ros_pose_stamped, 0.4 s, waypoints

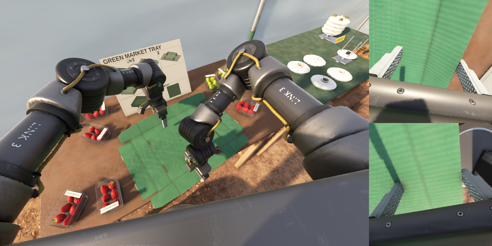R 322 -96 12, 5 2 -100, -91 -41 -5, 102. L 600 28 41, -3 -1 -100, 91 41 -3, 93. Base. Camera 121 -12 659, 57 -10 -82, -18 -98 0
right_pose: {position: {x: 0.3218, y: -0.0959, z: 0.0122}, orientation: {x: -0.840, y: 0.542, z: -0.014, w: 0.022}}
right_gripper: {position: 0.1018}
left_pose: {position: {x: 0.5998, y: 0.0284, z: 0.0411}, orientation: {x: -0.542, y: -0.840, z: 0.013, w: 0.007}}
left_gripper: {position: 0.0933}
base: {forward: 0.0000, left: 0.0000, turn_left: 0.000}

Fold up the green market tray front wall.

right_pose: {position: {x: 0.3238, y: -0.0959, z: 0.0076}, orientation: {x: -0.840, y: 0.543, z: -0.009, w: 0.015}}
right_gripper: {position: 0.1005}
left_pose: {position: {x: 0.5661, y: 0.0122, z: 0.0582}, orientation: {x: -0.544, y: -0.839, z: 0.023, w: 0.014}}
left_gripper: {position: 0.0639}
base: {forward: 0.0001, left: 0.0000, turn_left: 0.000}
